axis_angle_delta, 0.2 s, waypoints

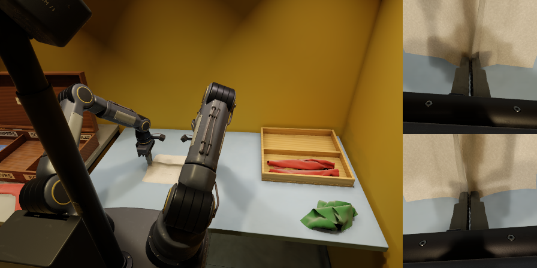R 560 -146 823, 2 0 -100, 100 -1 2, 2. L 562 129 824, 2 0 -100, -100 1 -2, 2. Base. Camera -360 -339 1634, 81 17 -56, 16 -98 -7

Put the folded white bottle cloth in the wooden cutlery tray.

right position: 0.1 0.0 2.8; rotation: 0.08 -1.00 0.00 1.1; gripper: 0.3
left position: 0.1 0.0 2.8; rotation: 0.08 -1.00 0.00 1.1; gripper: 0.5
base: 0.0 0.0 0.0
